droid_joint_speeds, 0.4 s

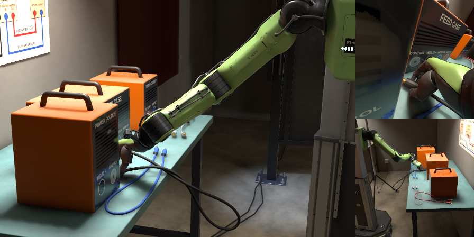R joints -4 47 80 -89 128, 344 -623 20, 19 -29 -94, -57 -81 14, 20, tips 15 30 124, 23 66 125, 5 63 125, -10 40 58. Torso joints 806. Base. Camera 1543 206 588, -86 -44 -27, -46 89 1

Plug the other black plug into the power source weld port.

[-0.10, 0.07, 0.34, -0.35, 0.22, 0.95, 0.000, 0.000, 0.000, 0.000, 0.000, 0.000, 0.000, 0.000, 0.000, 0.000, 0.003, -0.004, 0.000, 0.000, 0.000, 0.000]
